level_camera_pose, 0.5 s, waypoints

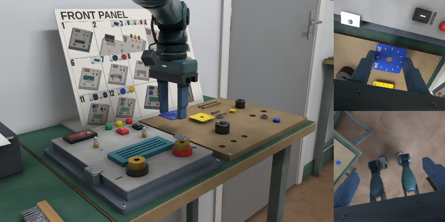R 527 -1 836, 0 100 0, 99 0 15, 110. L 11 218 694, 0 100 0, -67 0 74, 49. Base. Camera 269, 0 30 95, 100 1 0
R632500459500600500599500515110 L503554424500600500433500574049 B500500500

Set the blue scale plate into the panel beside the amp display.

L472550397500600500433500574040
